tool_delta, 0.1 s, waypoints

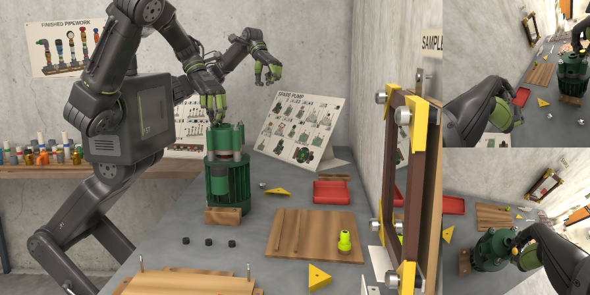R -27 204 1118, 1 100 0, 59 -1 -81, 9, tips 15 32 124, 25 56 126, 5 56 126, -10 42 56, -22 42 51. L 143 150 1370, -9 97 -24, -57 15 81, 8, tips 18 -30 106, 18 -64 108, 6 -44 74, -10 -40 66, -22 -39 60. Base. Camera 487, -1 25 97, 100 5 0

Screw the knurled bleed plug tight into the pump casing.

R500499500500500505491t500503499i499499500m500498499r501500501l501499500 L500499500500500500501t500500500i500500500m500500500r500500500l500500500 B500500500
